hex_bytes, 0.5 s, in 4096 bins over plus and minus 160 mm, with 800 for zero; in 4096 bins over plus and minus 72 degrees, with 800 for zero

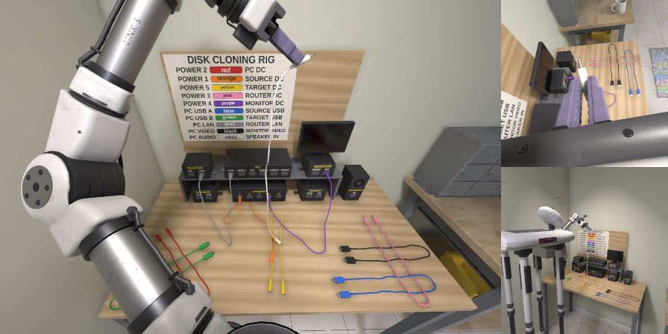R 85 52 412, 78 61 15, 19 0 -98, 9. Base. Camera 678, 0 61 79, 100 0 0

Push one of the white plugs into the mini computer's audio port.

9F67FA667800800800FF6800800800
